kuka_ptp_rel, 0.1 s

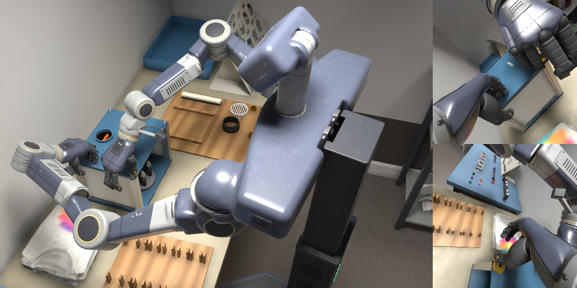R joints 11 96 -105 82 108 -40 -16, 461 104 1016, -1 0 -100, 19 98 0, 35, tips 20 22 124, 23 72 125, 6 72 125, -10 40 66, -21 39 60. L joints 23 71 -61 40 105 -86 -84, 600 104 1006, 0 -22 -97, 7 97 -22, 34, tips 15 -22 124, 21 -71 125, 4 -72 125, -12 -72 121, -27 -73 109. Torso joints 645. Base. Camera -188 720 2055, 34 -61 -72, -87 -48 0

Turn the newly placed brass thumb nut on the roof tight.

R: PTP_REL {A1 0.74, A2 -0.42, A3 0.59, A4 -0.52, A5 0.35, A6 -0.76, A7 -1.40}
R: GRIP(32.5)
R: SET_thumb({thumb_x -1.3, thumb_y 0.5, thumb_z -0.1})
L: PTP_REL {A1 0.06, A2 -0.02, A3 -0.01, A4 0.13, A5 -0.01, A6 0.02, A7 0.07}
L: GRIP(33.8)
